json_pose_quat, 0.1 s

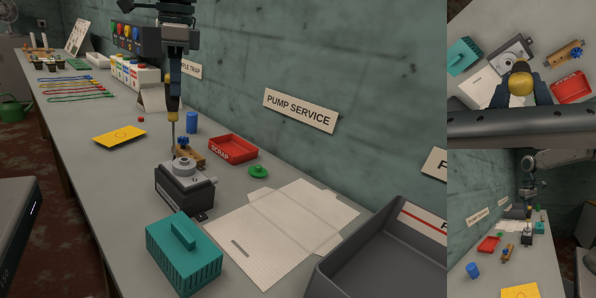R 505 44 261, 1 0 -100, 18 98 0, 31. Base. Camera 403 -480 400, 35 82 -46, 93 -35 10
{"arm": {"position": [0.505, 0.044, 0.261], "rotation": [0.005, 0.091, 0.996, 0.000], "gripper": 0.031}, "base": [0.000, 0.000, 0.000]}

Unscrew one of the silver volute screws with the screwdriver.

{"arm": {"position": [0.505, 0.044, 0.264], "rotation": [0.005, 0.190, 0.982, -0.001], "gripper": 0.022}}
